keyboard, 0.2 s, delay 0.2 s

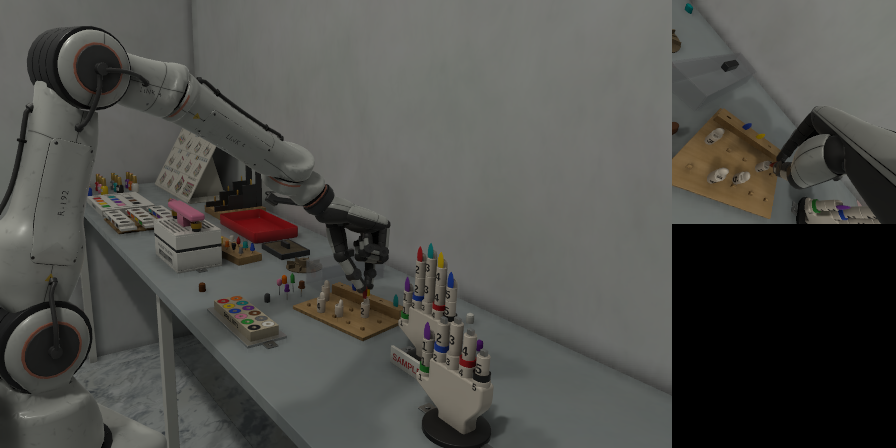R 66 421 1115, 22 96 -15, 80 -9 59, 0, tips 22 57 176, 23 77 178, 9 64 89, -14 61 79, -31 59 72. Base. Camera 508, 0 26 97, 100 -2 0

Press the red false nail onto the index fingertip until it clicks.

> f4
